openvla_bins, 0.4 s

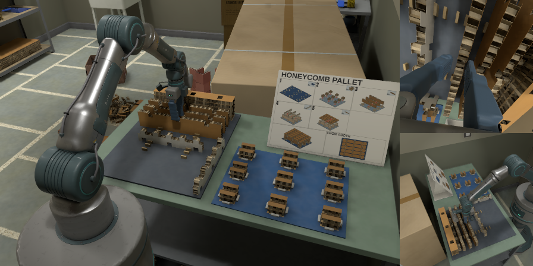R -89 -83 1453, 5 81 59, 35 -56 75, 30. Base. Camera 872, -5 -81 -58

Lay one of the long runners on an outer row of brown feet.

129 145 139 128 128 128 84 128 128 128
